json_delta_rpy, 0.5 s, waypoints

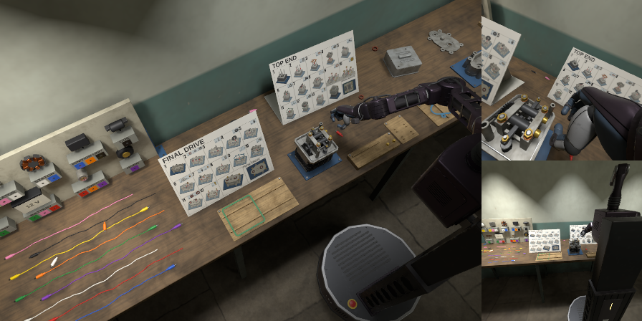R 494 34 217, 0 34 -94, 100 0 0, 9, tips 15 24 90, 15 55 91, 5 36 62, -8 34 55, -17 33 50. Base. Camera -44 699 1407, 44 -20 -88, -49 -87 -5

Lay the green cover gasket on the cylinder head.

{"arm": {"position": {"x": -0.7, "y": -1.3, "z": 0.2}, "thumb": {"thumb_x": 0.5, "thumb_y": 0.5, "thumb_z": 0.0}, "index": {"index_x": -0.1, "index_y": -0.3, "index_z": 0.0}, "middle": {"middle_x": 0.0, "middle_y": -0.1, "middle_z": -0.6}, "ring": {"ring_x": 0.0, "ring_y": 0.0, "ring_z": -1.0}, "little": {"little_x": 0.2, "little_y": 0.0, "little_z": 0.2}}, "base": {"forward": 6.2, "left": 23.9, "turn_left": 0.0}}
